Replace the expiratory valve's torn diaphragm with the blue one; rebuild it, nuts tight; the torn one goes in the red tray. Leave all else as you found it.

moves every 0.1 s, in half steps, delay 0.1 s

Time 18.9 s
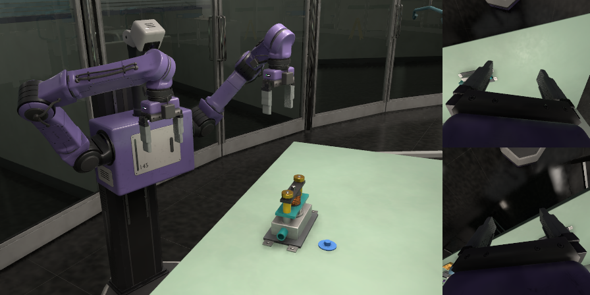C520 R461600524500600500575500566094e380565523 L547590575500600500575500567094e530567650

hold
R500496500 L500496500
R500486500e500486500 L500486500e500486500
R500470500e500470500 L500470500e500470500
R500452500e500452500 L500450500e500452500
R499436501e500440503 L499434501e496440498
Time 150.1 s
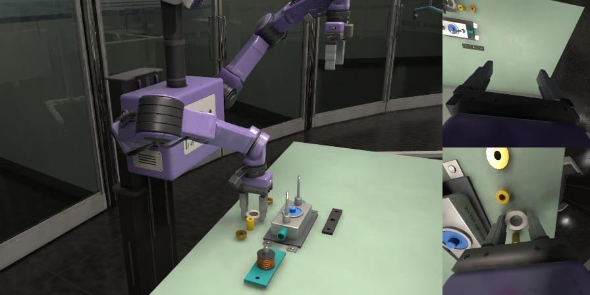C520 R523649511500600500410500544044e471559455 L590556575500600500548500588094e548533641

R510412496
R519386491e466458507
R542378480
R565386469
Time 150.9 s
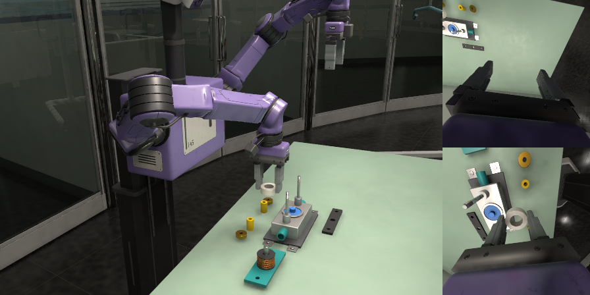C520 R535625505500600500410500544044e468551459 L590556575500600500548500588094e548533641

R568540467
R539560480
R516562491
R504554496
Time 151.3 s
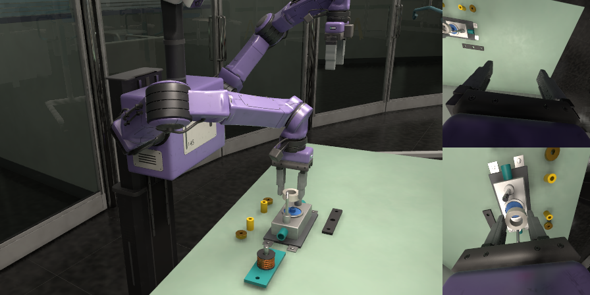C520 R547629499499600500410499544044e476555460 L590556575500600500548500588094e548533641

R501536499
hold
hold
hold
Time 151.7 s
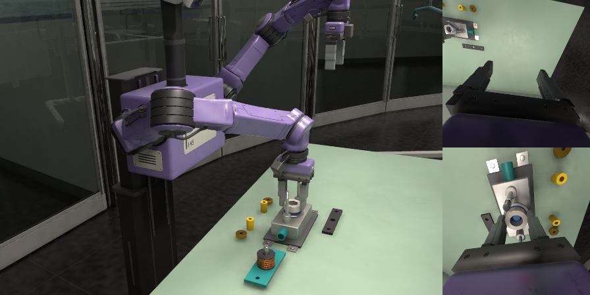C520 R548636498500600500410500544044e477557460 L590556575500600500548500588094e548533641

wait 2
R499502501
R499504501
R500508500
R500508500
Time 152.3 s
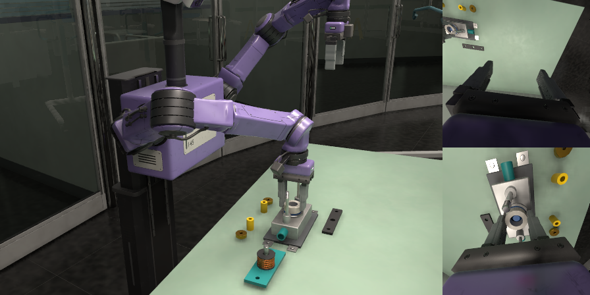C520 R548636499500600500410500544044e477557460 L590556575500600500548500588094e548533641

R500508500
hold
hold
hold
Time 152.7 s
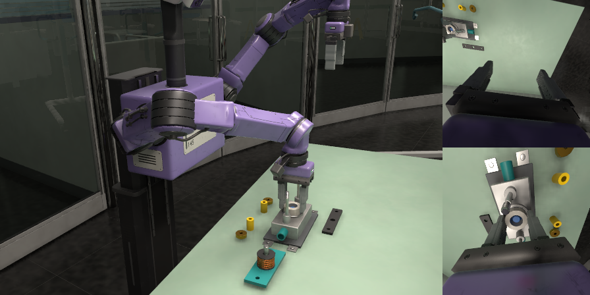C520 R548637499500600500410500544044e478558460 L590556575500600500548500588094e548533641

R500500500500500500515
hold
hold
hold
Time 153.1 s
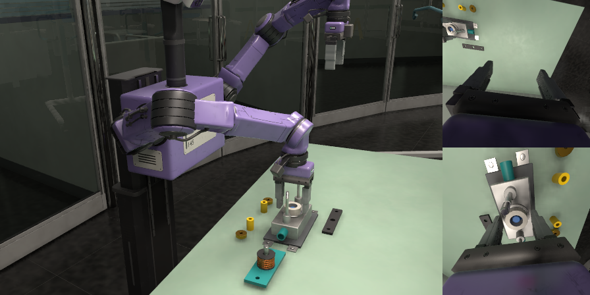C520 R548637499500600500410500544059e478558460 L590556575500600500548500588094e548533641

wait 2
R495478489
R485460473e468492486
R471446440e440494471
R455448408500500500482e415502459
R441460382e401512453
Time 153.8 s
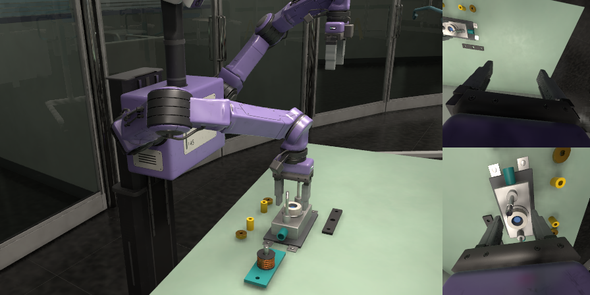C520 R547633496500600500410500544059e474557458 L590557576500600500548500588094e548533641

R435476369e393522453
R432488363e394532457
R431498362
R431504362
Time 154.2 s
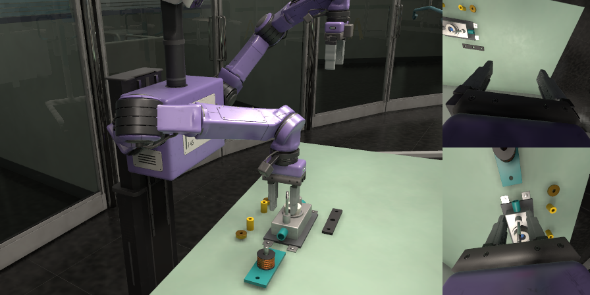C520 R538628478501600500410501544041e459559451 L590556575500600500548500588094e548533641

R433512368
R447520391
R461524421
R476522454
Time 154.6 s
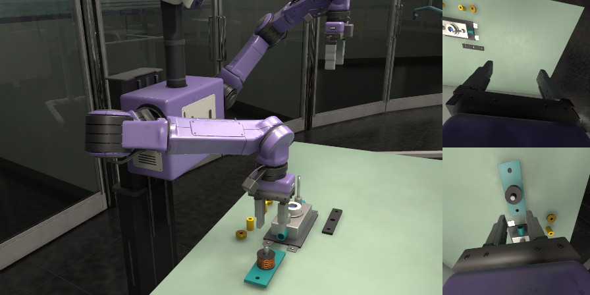C520 R528629459501600500410501544041e445565447 L590556575500600500548500588094e548533641

R489516477499502501500
hold
hold
hold
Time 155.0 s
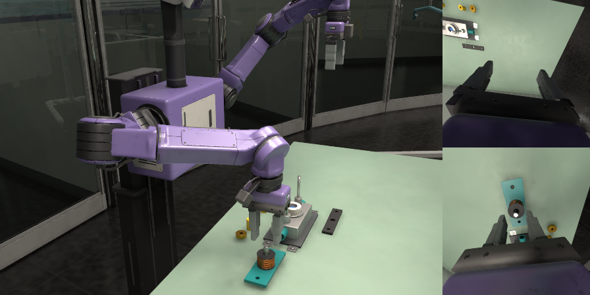C520 R525632453500600500411500545041e442567446 L590556575500600500548500588094e548533641

hold
R500518500500500500490
R500534500
R499544501
